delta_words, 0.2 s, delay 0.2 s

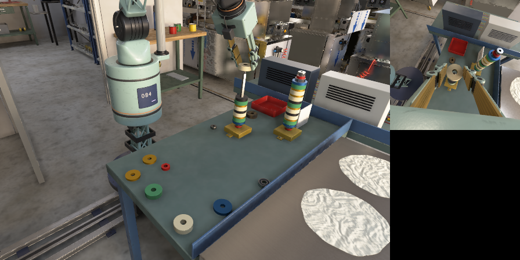R 203 285 988, 35 82 45, 79 0 -62, 55. Camera 609, 1 52 85, 100 -2 0

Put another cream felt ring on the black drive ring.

R right 1 down 10 away 1 tipaway 0 close 8
